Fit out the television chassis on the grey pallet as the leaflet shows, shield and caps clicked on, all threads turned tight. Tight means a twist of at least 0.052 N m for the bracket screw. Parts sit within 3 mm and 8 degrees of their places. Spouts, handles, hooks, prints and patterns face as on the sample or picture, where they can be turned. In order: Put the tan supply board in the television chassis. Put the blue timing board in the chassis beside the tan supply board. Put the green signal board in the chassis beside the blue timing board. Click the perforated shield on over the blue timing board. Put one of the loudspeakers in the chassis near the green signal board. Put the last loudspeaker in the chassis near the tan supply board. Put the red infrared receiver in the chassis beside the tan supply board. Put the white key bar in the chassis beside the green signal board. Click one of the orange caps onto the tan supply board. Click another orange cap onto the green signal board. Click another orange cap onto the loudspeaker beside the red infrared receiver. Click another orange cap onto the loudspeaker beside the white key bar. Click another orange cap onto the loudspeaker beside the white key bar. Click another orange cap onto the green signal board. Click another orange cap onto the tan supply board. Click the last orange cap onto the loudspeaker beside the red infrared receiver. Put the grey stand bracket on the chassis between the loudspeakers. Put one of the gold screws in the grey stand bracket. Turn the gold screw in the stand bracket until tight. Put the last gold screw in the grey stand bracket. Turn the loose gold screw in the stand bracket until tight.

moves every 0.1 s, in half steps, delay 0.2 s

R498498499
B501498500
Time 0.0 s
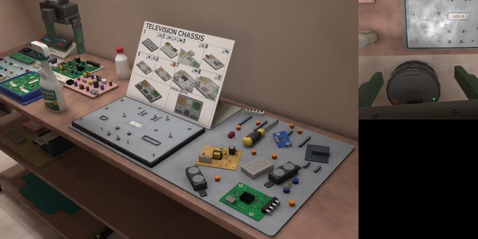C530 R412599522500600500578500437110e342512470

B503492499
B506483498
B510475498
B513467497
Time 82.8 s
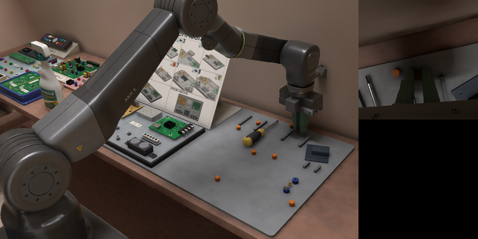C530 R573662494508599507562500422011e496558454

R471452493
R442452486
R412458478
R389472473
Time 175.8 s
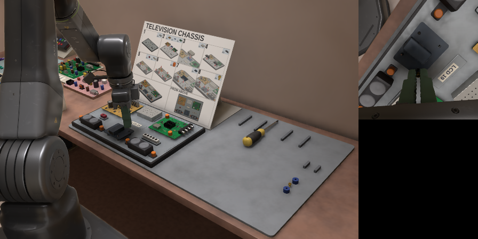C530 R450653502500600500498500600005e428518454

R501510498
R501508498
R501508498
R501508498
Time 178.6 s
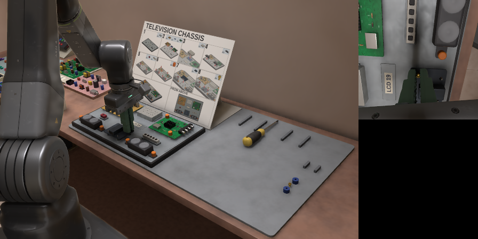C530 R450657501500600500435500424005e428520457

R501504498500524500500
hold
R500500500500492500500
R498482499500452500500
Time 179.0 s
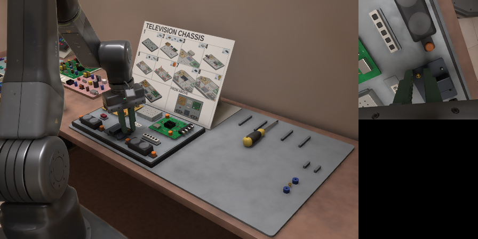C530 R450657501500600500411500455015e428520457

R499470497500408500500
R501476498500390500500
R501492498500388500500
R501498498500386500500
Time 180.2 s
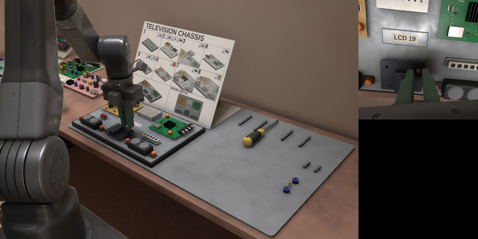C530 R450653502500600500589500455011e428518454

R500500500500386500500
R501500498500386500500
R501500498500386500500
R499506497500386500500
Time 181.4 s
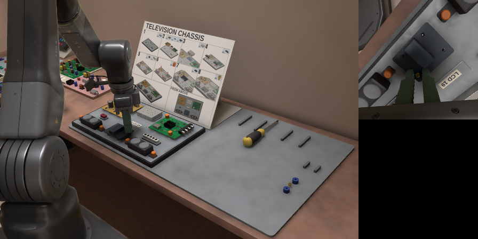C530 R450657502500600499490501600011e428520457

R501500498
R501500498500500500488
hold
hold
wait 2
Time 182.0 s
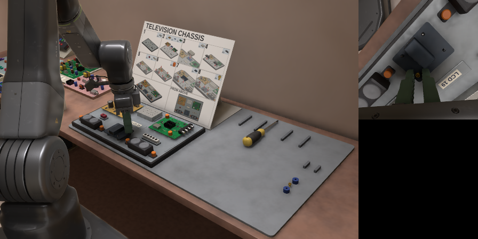C530 R450657502500600500490500600011e428520457

hold
R499500497500508500500
R499500497500548500500
R499500497500590500500
R499498497500610500500
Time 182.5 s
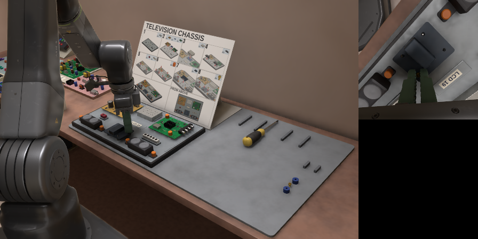C530 R450657502500600500491500600006e428520457

R499498497500612500500
R501498498500612500500
R500498500500612500500
R500498500500612500500
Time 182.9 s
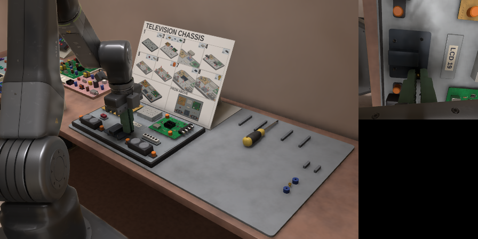C530 R450657501500600500564500577006e428520457

R500498500500614500500
R500498500500614500500
R500498500502612501500
R500498500502612501500
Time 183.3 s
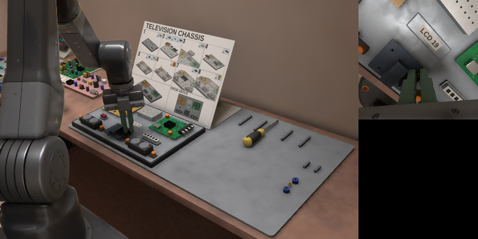C530 R450657501500600499600500502006e428520457

R500498500502612501500
R500498500502612501500
R501498498500614500500
R501498498500614500500
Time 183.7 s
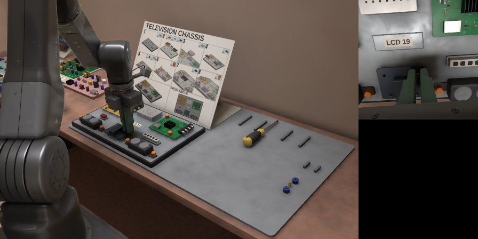C530 R450657501500600500567500426006e428520457

R501498498501612498500
R501498498501612498500
R501498498500612500500
R501498498500612500500
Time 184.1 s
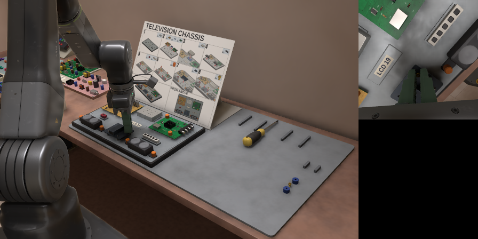C530 R450657502500600500487500401006e428520457

R501498498500606500510
R501498498500566500505
hold
hold
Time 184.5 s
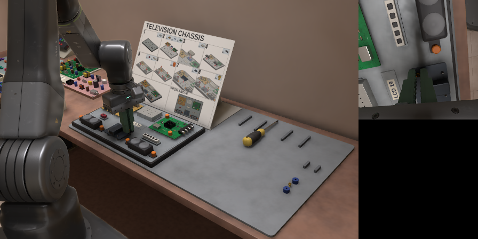C530 R450657502500600500417500444006e428520457

hold
hold
R499496497501492498500
R499484497500452500500
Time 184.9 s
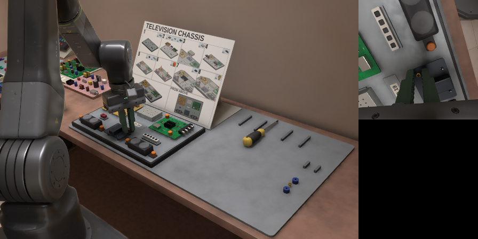C530 R450657502500600500412500452011e428520457

R501472498500410500500
R501480498502390501500
R499494497500386500500
R501498498500386500500
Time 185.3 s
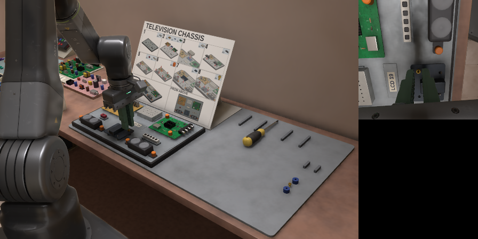C530 R450653502500600500443500418011e428518454

R501498498500386500500
R501498498500388500500
R501498498500388500500
R501500498500386500500
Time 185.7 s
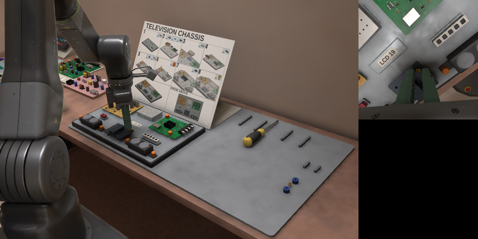C530 R450653501500600500516500401011e428518454

R501500498500386500500
R501498498500386500500
R501498498500386500500
R499498497500386500500
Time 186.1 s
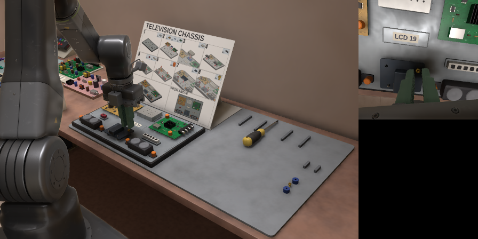C530 R450653502500600500591500458011e428518454

R499498497500386500500
R501498498500386500500
R500500500500388500500
R500508500500388500500
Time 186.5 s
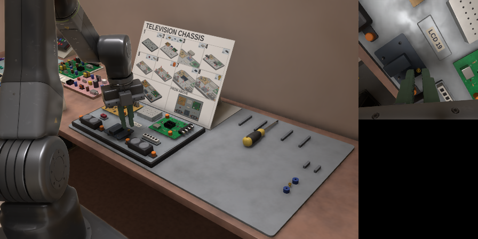C530 R450653501500600500591500542011e428518454

R501516498500386500500
R501518498500386500500
R501514498500394500500
R499506497502434501500
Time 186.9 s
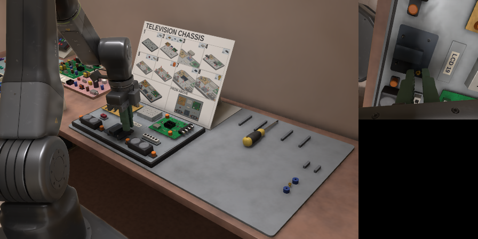C530 R450655502500600499526501596011e428519455

R499500497502478501500
hold
hold
R501498498500500500489
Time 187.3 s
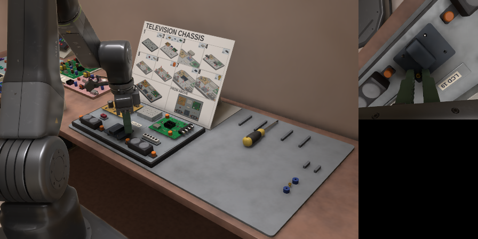C530 R450657502500600500487500599011e428520457

hold
hold
hold
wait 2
R501500498500526500500
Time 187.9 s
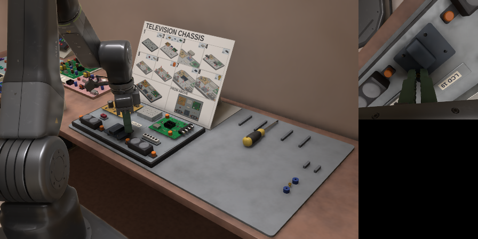C530 R450657502500600500486500599006e428520457

R501500498500572500500
R501498498500604500500
R501498498500612500500
R501498498500612500500
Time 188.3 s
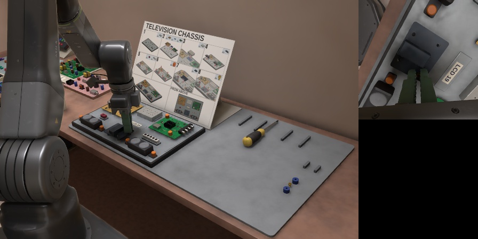C530 R450657502500600500512500599006e428520457

R501498498500614500500
R501498498500614500500
R501498498500614500500
R501498498500614500500
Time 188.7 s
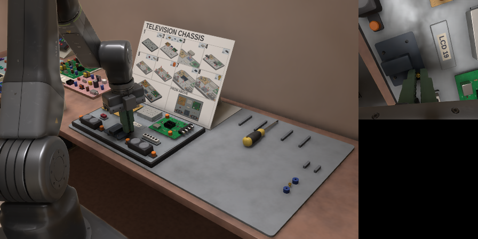C530 R450657502500600500583500555006e428520457

R501498498500614500500
R501498498500614500500
R501498498500614500500
R501498498500612500500
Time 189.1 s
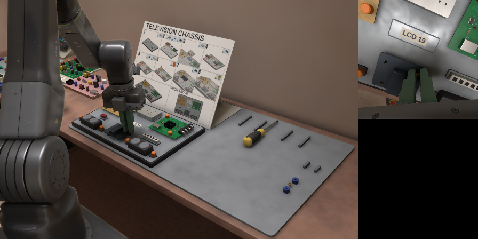C530 R450657502500600500592500462006e428520457

R501498498500612500500
R499498497500614500500
R499498497500614500500
R501498498500614500500
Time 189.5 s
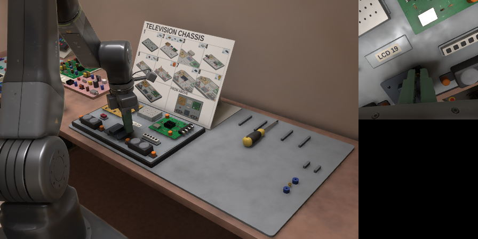C530 R450657502500600500531500405006e428520457

R501498498500614500500
R501498498500614500500
R501498498500614500500
R501498498500588500510
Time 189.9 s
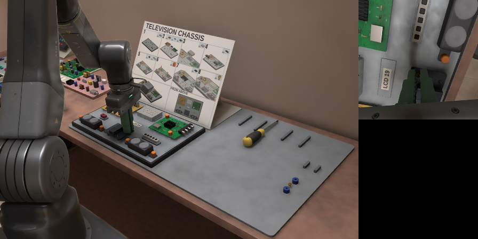C530 R450657501500600500447500415006e428520457

R500498500500542500505
hold
hold
hold
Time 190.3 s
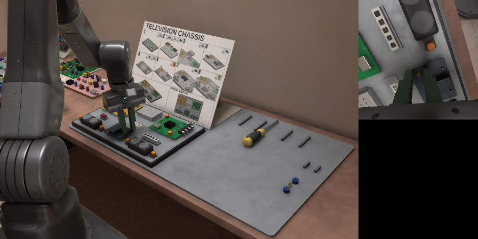C530 R450657502500600500412500452016e428520457

hold
R499490496502474501500
R499476496502428501500
R501474498500398500500
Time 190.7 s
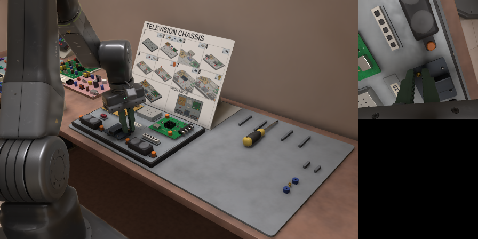C530 R450657502500600500414500450011e428520457

R500486500500390500500
R500496500500388500500
R501498498500388500500
R501498498500388500500
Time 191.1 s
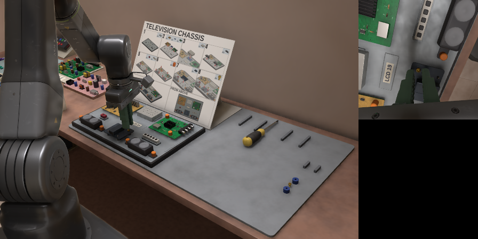C530 R450653502500600500461500408011e428518454

R501498498500388500500
R501500498500386500500
R499500497500386500500
R499498497500388500500
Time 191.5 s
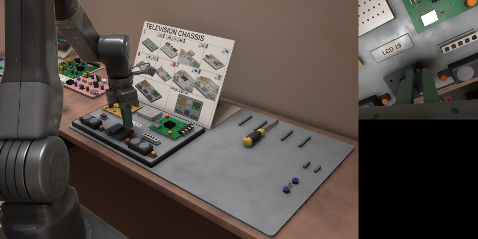C530 R450653502500600500545500410011e428518454

R501498498500388500500
R501498498500388500500
R501500496500388500500
R501498498500388500500
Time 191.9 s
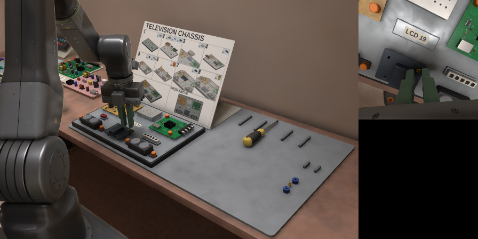C530 R450653502500600500597500476011e428518454

R501498498500388500500
R501504498500388500500
R501514498500388500500
R501518498500388500500
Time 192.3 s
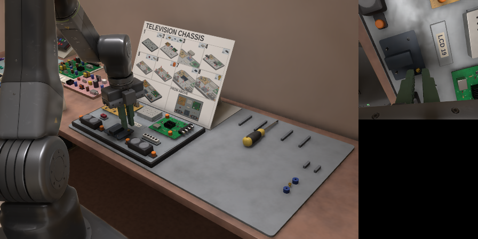C530 R450653501500600500575500566011e428518454

R499516497500388500500
R499510497502414501500
R501502498502458501500
hold
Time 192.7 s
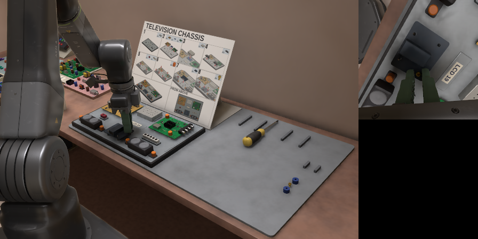C530 R450657501500600499502501600011e428520457

hold
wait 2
R498500499500500500489
hold
hold
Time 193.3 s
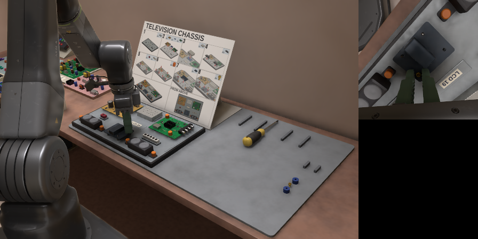C530 R450657501500600500492500600011e428520457

hold
R501498498500508500500
R501498498500548500500
R501498498500590500500
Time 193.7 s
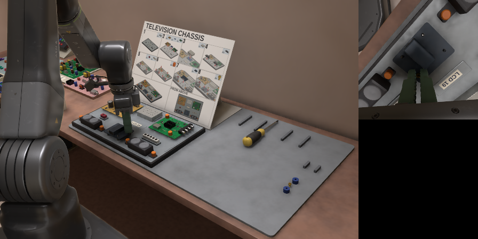C530 R450657502500600500492500600006e428520457

R501498498500608500500
R501498498500610500500
R501498498500610500500
R501498498500610500500
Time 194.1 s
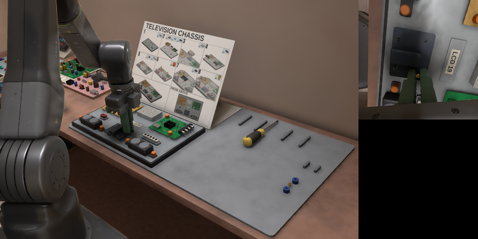C530 R450657502500600500556500583006e428520457

R501498498500610500500
R501498498500612500500
R501498498500612500500
R501498498500610500500
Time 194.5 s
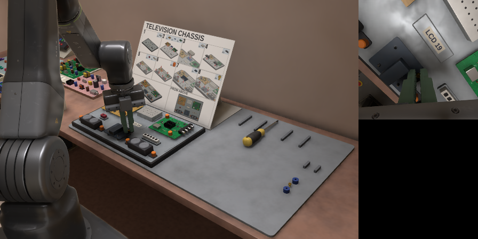C530 R450657502500600500599500514006e428520457

R501498498500610500500
R501498498500612500500
R499498497500612500500
R499498497500610500500
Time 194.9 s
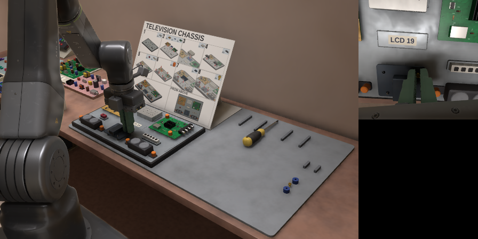C530 R450657502500600500576500435006e428520457

R499498497500610500500
R499498497500610500500
R499498497500610500500
R501498498500612500500
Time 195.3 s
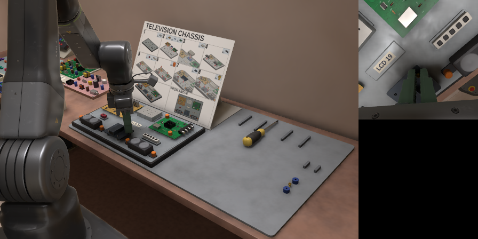C530 R450657502500600500501500400006e428520457

R500498500500612500500
R500498500499604502510
R500498500500564500505
hold
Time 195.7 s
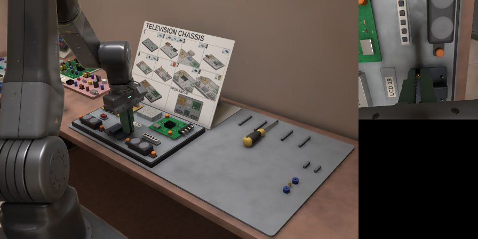C530 R450657501500600500426500433006e428520457

hold
R499498497502500501500
hold
R501496498500492500500
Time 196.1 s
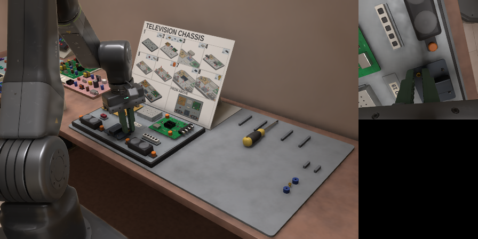C530 R450657502500600500415500447011e428520457

R501484498500452500500
R501472498500410500500
R501478496500392500500
R501492498500388500500
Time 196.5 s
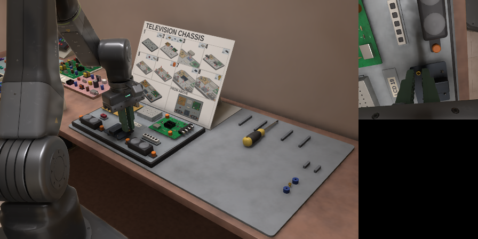C530 R450655502500600500431500428011e428519456

R501498498500388500500
R499498497500388500500
R499498497500388500500
R501498498500388500500
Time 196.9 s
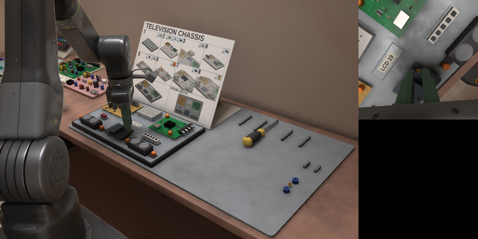C530 R450653502500600500498500400011e428518454

R501498498500388500500
R501500498500388500500
R501500498500388500500
R501498498500388500500
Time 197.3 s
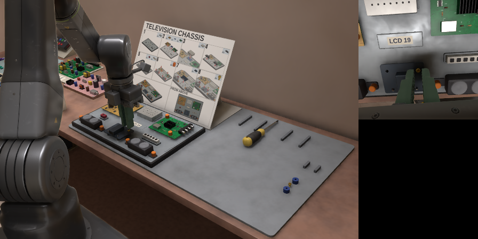C530 R450653502500600500581500441011e428518454

R499498497500388500500
R499498497500388500500
R501500498500386500500
R501500498500386500500
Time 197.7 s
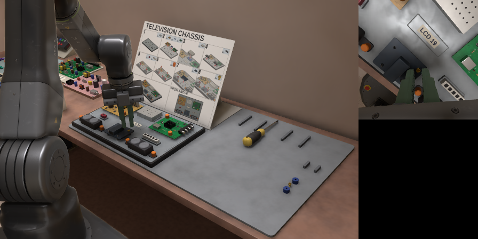C530 R450653501500600500597500523011e428518454

R501508498500388500500
R500516500500388500500
R501518498500388500500
R501514498502396501500
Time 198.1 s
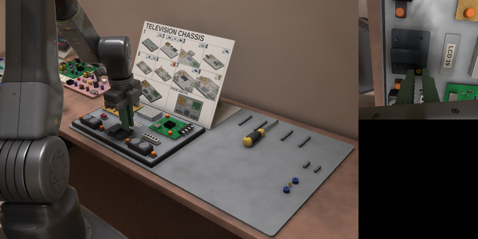C530 R450654501500600499546501589011e428519455

R501506498502436501500
R499500497500478500500
hold
hold
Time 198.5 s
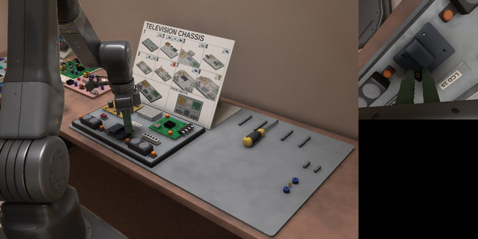C530 R450657502500600500488500599011e428520457

hold
R501500498500500500489
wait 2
R501498498
hold
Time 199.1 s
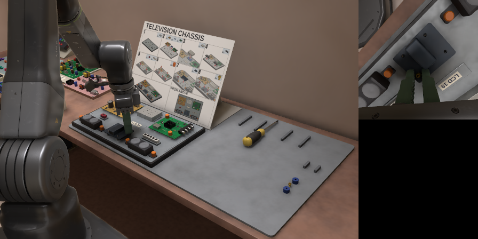C530 R450657502500600499486501599009e428520457

hold
R501498498503508499500
R501500498503548499500
R501502498500590500500
R501504498500608500500
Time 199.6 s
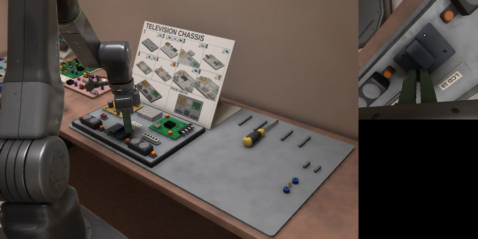C530 R450657502500600500489500599006e428520457

R501504498500612500500
R501504498500612500500
R501502498500612500500
R501502498500614500500
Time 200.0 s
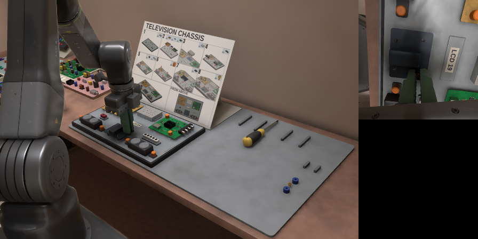C530 R450657502500600500560500580006e428520457

R501502498500614500500
R501502498500612500500
R501502498500612500500
R501502498500612500500
